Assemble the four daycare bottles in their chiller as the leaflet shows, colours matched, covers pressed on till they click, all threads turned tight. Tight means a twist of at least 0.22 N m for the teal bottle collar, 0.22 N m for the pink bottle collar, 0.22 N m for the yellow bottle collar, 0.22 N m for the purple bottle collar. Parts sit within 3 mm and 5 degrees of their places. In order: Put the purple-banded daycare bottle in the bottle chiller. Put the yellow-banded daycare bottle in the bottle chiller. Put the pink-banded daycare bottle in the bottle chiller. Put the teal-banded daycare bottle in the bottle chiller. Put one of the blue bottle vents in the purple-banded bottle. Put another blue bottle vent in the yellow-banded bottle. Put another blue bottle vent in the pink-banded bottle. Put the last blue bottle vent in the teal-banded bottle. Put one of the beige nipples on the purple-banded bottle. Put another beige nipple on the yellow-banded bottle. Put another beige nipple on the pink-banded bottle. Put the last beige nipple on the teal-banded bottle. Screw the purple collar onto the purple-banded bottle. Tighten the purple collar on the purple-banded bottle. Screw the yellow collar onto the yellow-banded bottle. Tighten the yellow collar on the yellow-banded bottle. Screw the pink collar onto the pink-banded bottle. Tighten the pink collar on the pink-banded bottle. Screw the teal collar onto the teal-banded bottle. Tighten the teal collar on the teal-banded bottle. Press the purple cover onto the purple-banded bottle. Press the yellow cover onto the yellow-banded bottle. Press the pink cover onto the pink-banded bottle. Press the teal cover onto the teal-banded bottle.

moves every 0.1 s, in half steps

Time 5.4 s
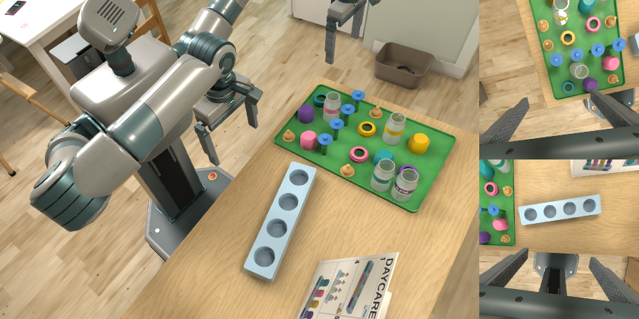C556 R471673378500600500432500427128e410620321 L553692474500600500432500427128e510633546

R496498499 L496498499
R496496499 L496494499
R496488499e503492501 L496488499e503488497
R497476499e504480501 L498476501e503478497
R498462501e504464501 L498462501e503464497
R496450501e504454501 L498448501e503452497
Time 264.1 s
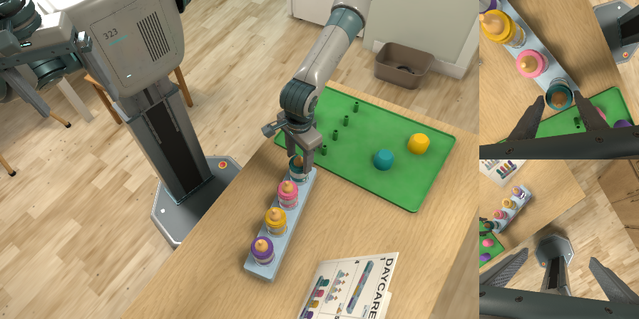C556 R404617369500600500401500484128e333571328 L511719390500600500438500579062e553627460

L499500503500344500500e499510498
L499500503500346500500
L499498503500346500500
L496498502500346500500
L498498501500344500500
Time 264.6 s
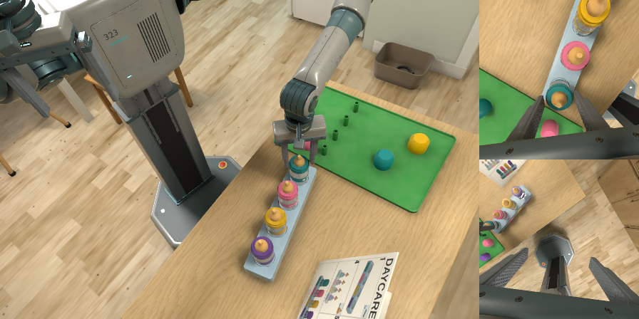C556 R404617369500600500401500484128e333571328 L511719390500600500401500486062e553629461

L498498501500344500500e499512498
L499498503500344500500
L499498503500352500500
L499498503500392500500
L499498503500438500500
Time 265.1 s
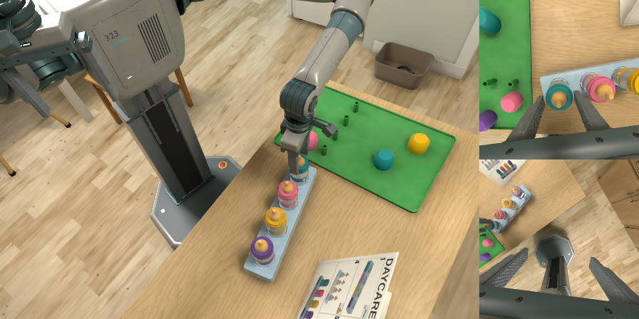C556 R404617369500600500401500484128e333572328 L511719390500600500459500409062e553632461

hold
hold
hold
hold
L498500501499500498460
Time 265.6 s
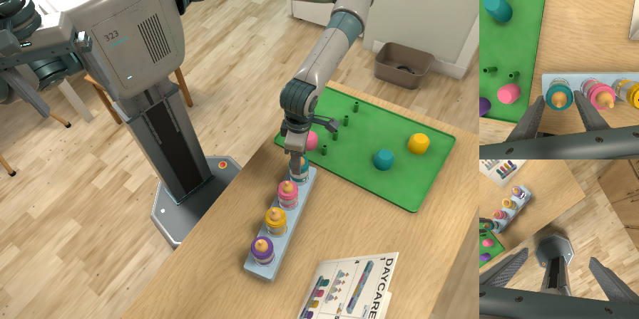C556 R404617369500600500401500484128e333572328 L511719390500600500469500405062e553632461

L498500501499500498460
L498500501500500500460
L499500503500500500490
L499500503500500500490
L499504503500500500490
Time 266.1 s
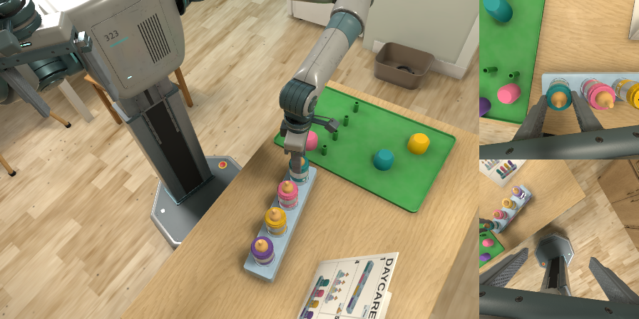C556 R404617369500600500401500484128e333572328 L511719390500600500469500405050e553632461

L499508503500508500500
L499508503500546500500
L499508503500592500500
L499508503500628500500e499492494
L499508503500648500500e498488492
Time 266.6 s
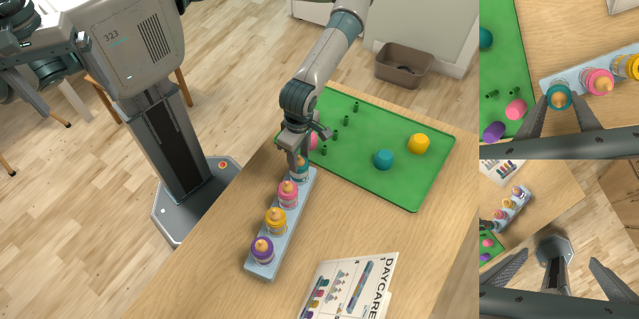C556 R404618369500600500401500484128e333572328 L511719390500600500430500429050e553632461

L499508503500654500500
L499508503500656500500
L499508503500656500500e497494495
L499508503500656500500e499492494
L499508503500656500500e496492493
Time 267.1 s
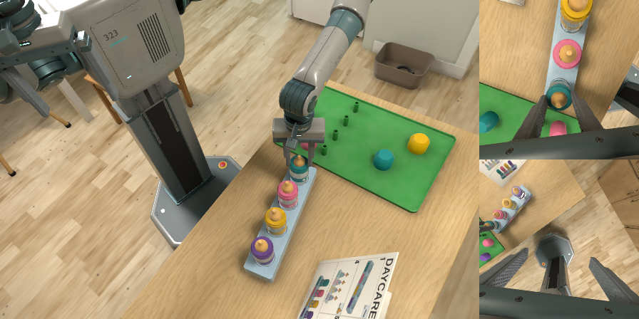C556 R404617369500600500401500484128e333572328 L511719390500600500403500524050e553629460

L499508503500656500500e497492490
L499508503500656500500
L499508503502658499500
L499508503500658500500
L499508503500658500500e499496494
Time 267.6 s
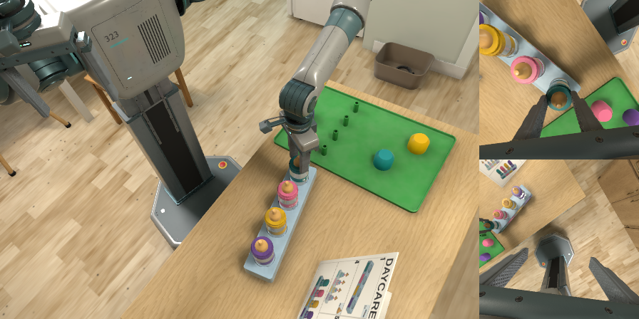C556 R404617369500600500401500484128e333572328 L511719390500600500473500596050e553627460

L499508503500656500500e499494494
Re503498496 L499508503500656500500e497490490
L499508503500656500500e497494490
L499508503500656500500e496492493
L499508503500656500500e498494492
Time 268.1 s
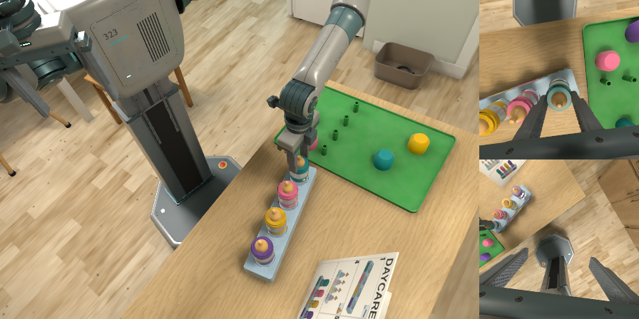C556 R404618369500600500401500484128e333571328 L511720390500600500570500572050e553625459

L499508503500650500500
L499504503500610500500
L499500503500566500512
hold
L499496503
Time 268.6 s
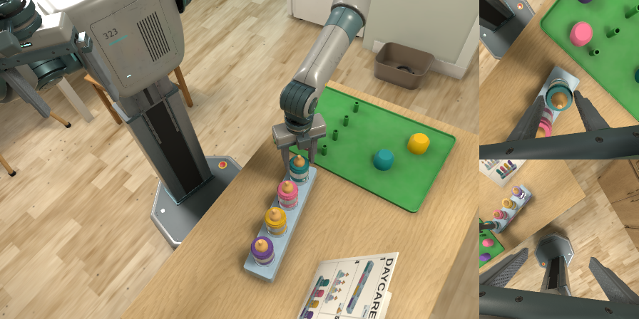C556 R404618368500600500401500484128e333571328 L511720390500600500598500521062e552624458

hold
L499496503499492498500
L499498503499452498500
L499498503500408500500e499504498
L501500502500372500500
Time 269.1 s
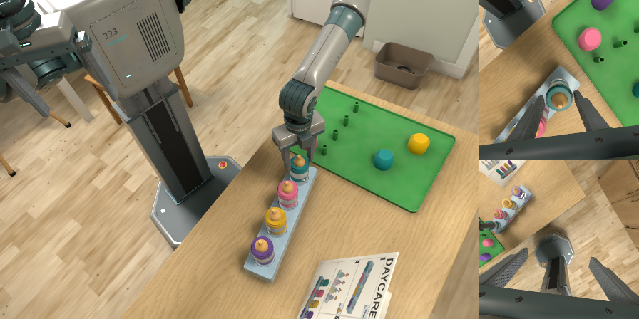C556 R404617369500600500401500484128e333571328 L511720390500600500589500546062e552624459

L500498500500354500500
L498498501500348500500e500510500
L498498501500346500500
L499498503500344500500
L499498503500344500500e503512501
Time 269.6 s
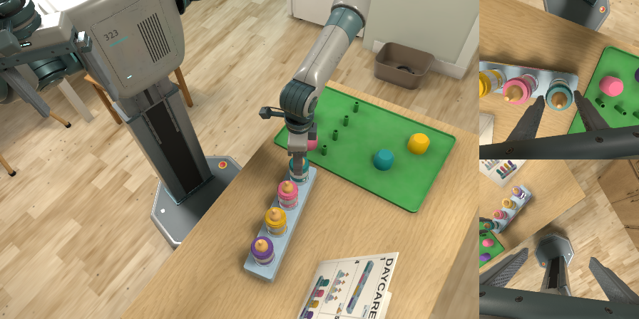C556 R404617369500600500401500484128e333572328 L511720390500600500507500600062e553625459

L499500503499344498500
L499500503499346498500
L499500503500346500500e500512500
L499498503500346500500
L499498503500344500500
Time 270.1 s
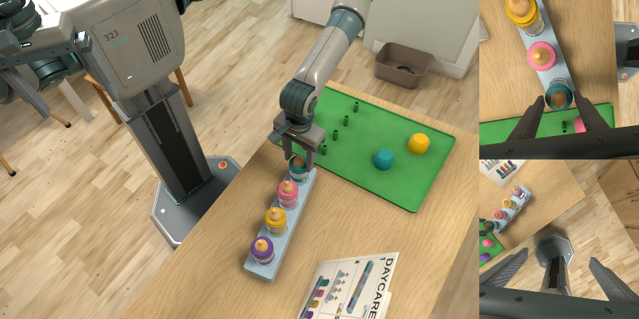C556 R404618369500600500401500484128e333572328 L511720390500600500417500556062e553628460

L498498501500344500500e501512502
L498498501500344500500
L499500503500346500500e500508500
L499498503500346500500
L499498503500346500500
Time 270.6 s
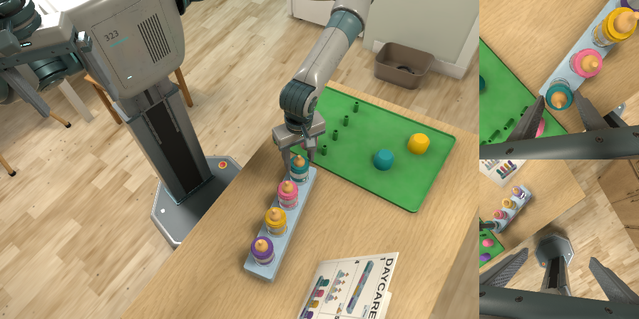C556 R404617369500600500401500484128e333572328 L511720390500600500410500456062e553630460

L498498501500344500500
L499498503500352500500e499512498
Re504502498 L499500503500390500500
hold
hold
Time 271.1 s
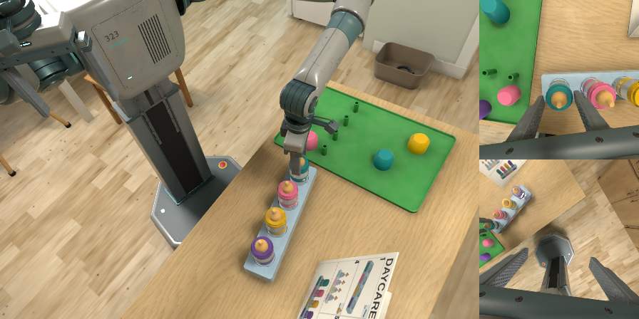C556 R404617369500600500401500484128e333572328 L511719390500600500467500405062e553631461

hold
hold
hold
L499498503499500498460
L499498503499500498460
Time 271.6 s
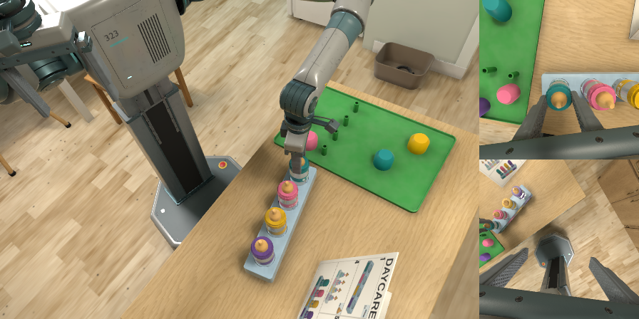C556 R404618369500600500401500484128e333572328 L511720390500600500469500405050e553631461

L499498503500500500460
L498498501500500500490
L498498501500502500490
L498502501500516500490
L499506503500538500500
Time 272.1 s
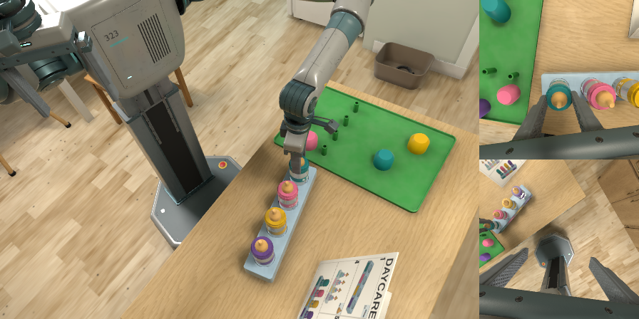C556 R404617369500600500401500484128e333572328 L511720390500600500465500406050e553631461

L499508503500576500500
L499508503500612500500
L499510503500638500500
L499510503500650500500e500494496
Re504502498 L499510503500654500500e500494496
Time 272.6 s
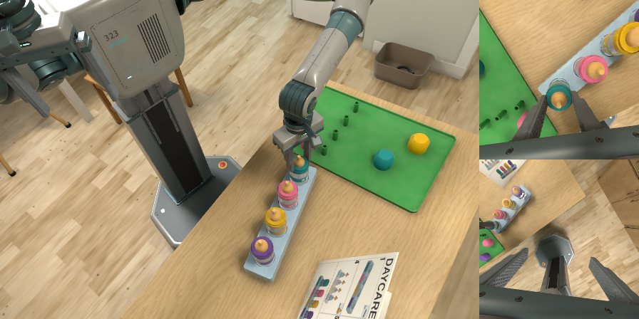C556 R404618369500600500401500484128e333572328 L511720390501600500409501458050e553630460

L499512503500656500500e499490494
Re503494496 L499512503501656502500
L500512504501656502500
L500514504500656500500
L500514504500656500500
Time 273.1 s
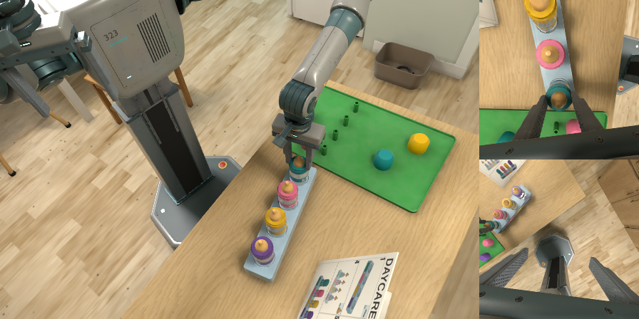C556 R404618369500600500401500484128e333572328 L511720390500600500418501557050e553627459

L500514504500656500500
L500516504502656499500
L500516504502656499500e499500489
L500516504502656499500e497498490
L500518504502656499500e497496490
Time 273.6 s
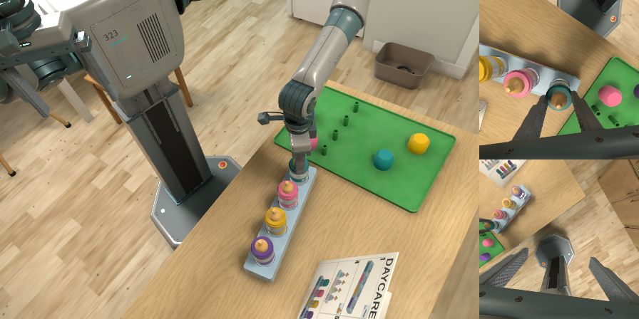C556 R404617369500600500401500484128e333572328 L511720390501600500508500600050e553626459

L500518504501656502500e496498493
L500518504501658502500e498500492
L500520504501658502500e496500493
L502520504500658500500e497500490
Re503504501 L500522504500652500500e497500490
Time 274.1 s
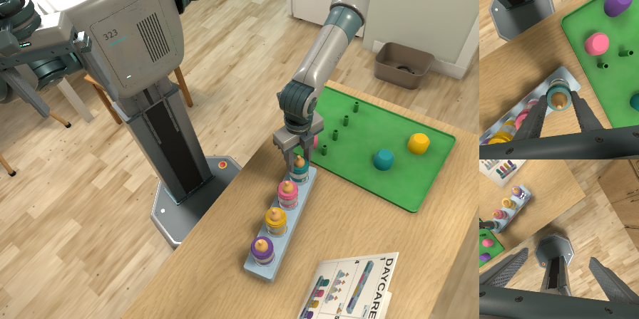C556 R404618369500600500401500484128e333572328 L511720390500600500591500542050e552623458

L500526504500626500500
L500532504500596500500
L500534504500572500500
L502538504500562500500
L502538504502558499500
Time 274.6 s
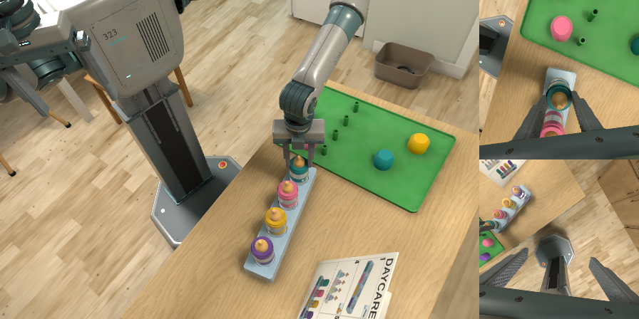C556 R404617369500600500401500484128e333572328 L511720390500600499599500484050e552622458

L500538504502556499500
L500538504502542499500
L500538504500526500500
hold
hold
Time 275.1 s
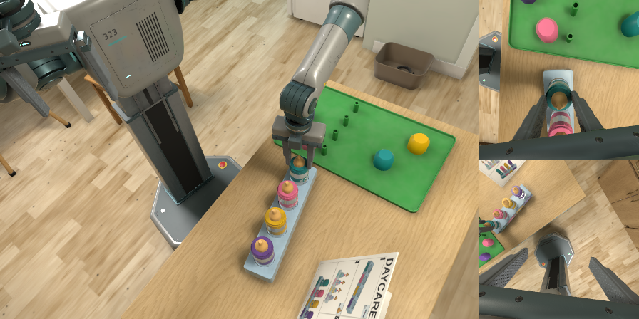C556 R404617369500600500401500484128e333572328 L511720390500600500593500464050e552622457

hold
hold
L499528503
L499518503
L499508503
L499500503
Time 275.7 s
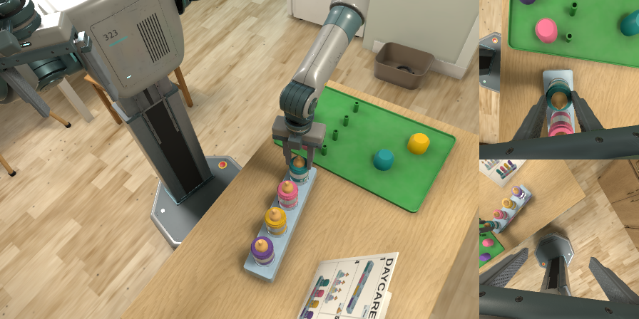C556 R404618369500600500401500484128e333572328 L511720390500600500593500463050e552622457

L499498503
L499498503499502498512
hold
hold
hold
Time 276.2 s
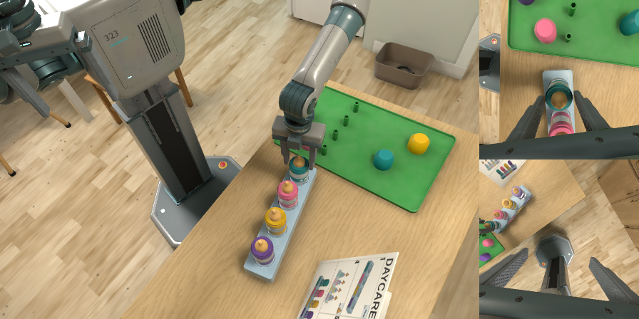C556 R404617369500600500401500484128e333572328 L511720390501600500593499462062e552622457

L499494503
L500478504
L501462515500498500500e503476514
L508468550500492500500e513476545
L515486589500484500500e522488581
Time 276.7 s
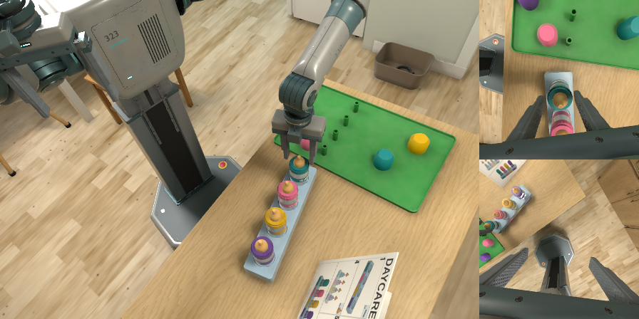C556 R404618368500600500401500484128e333572328 L512716393501600500593499464062e553619460

L522508619501478502500e528506609
L525522634501476502500e528514621
L527528637500476500500
L526532635500476500507
L526534635500476500500
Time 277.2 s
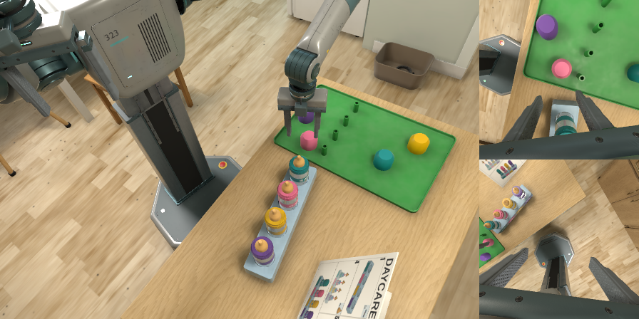C556 R404617369500600500401500484128e333572328 L517720418500600499598500479069e557621483

L525536634500476500500
L524536636502476499500
L524538636502478499500
L525540634502480499500
L524542627500484500500
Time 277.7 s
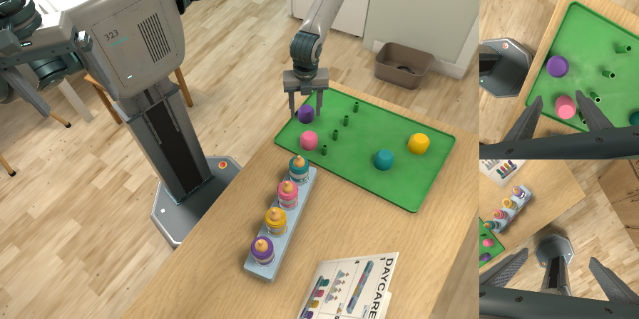C556 R404617369500600500401500484128e333572328 L522728444500600500600500494069e556627512

L520540607500488500500
L514536583
L506524549
L501514524
hold
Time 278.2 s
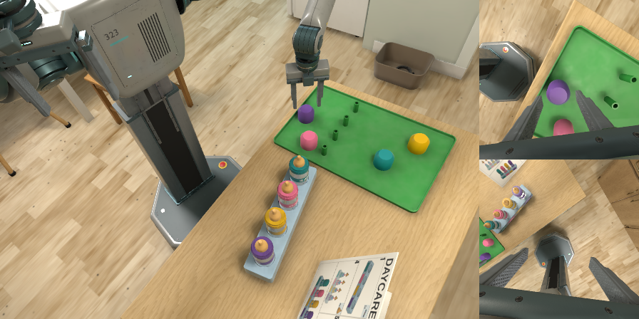C556 R404617369500600500401500484128e333572328 L524734457500600499600500498069e551630530

hold
hold
hold
hold
hold
hold
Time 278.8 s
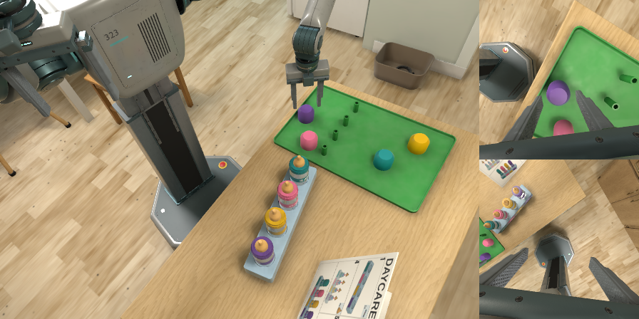C556 R404617369500600500401500484128e333572328 L524734458500600500600500499069e551630530

hold
hold
L496516500
L496536500
L496554500
L495562498
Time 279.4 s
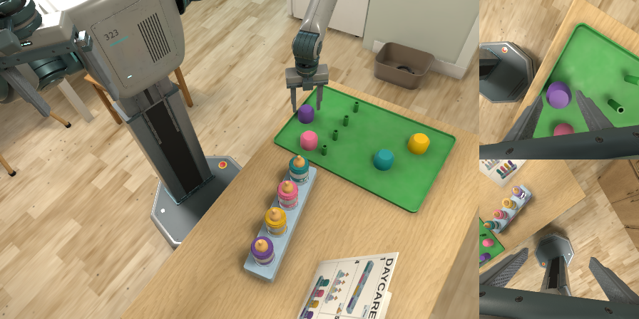C556 R404617369500600500401500484128e333572328 L524739457500600500600500499069e552632528

L496556500e506528472
L496544500e504524482
L498526501e502516490
Le501508493
hold
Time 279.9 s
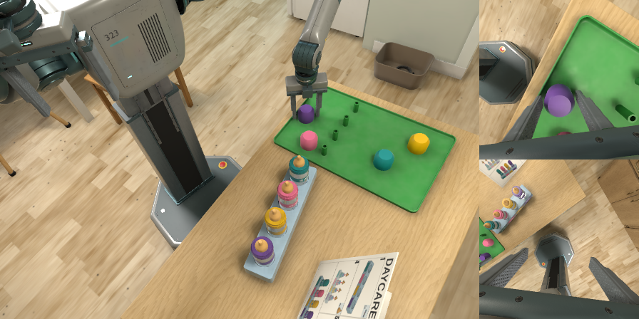C556 R404617369500600500401500484128e333572328 L524747457500600500600500499069e553636524

L498500501500500500497
L498498501500500500496
hold
L498498501500500500497
hold
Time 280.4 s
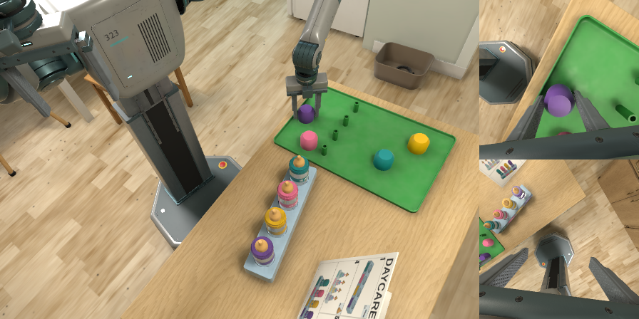C556 R404617369500600500401500484128e333572328 L524747457500600500600500499062e553636524

L498498501500500500497
hold
L498498501500500500497
hold
L498498501500500500497
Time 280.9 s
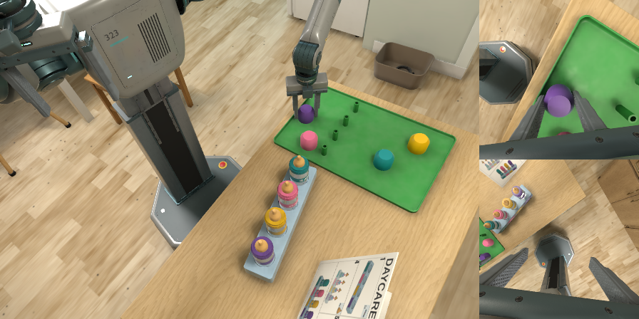C556 R404617369500600500401500484128e333572328 L524747457500600500600500498056e553636524

hold
hold
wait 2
L496474497
L494448492
L483414473499498498500
